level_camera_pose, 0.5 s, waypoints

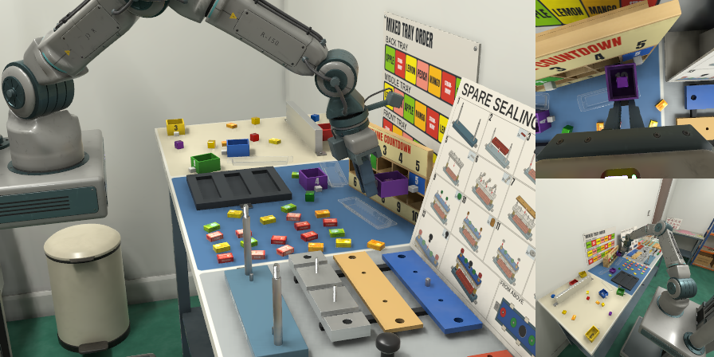R 170 481 1203, 27 96 6, 25 -1 -97, 13. Base. Camera 558, -1 36 93, 100 3 0
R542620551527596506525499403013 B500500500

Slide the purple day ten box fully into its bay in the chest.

R541620545526596511540499409007
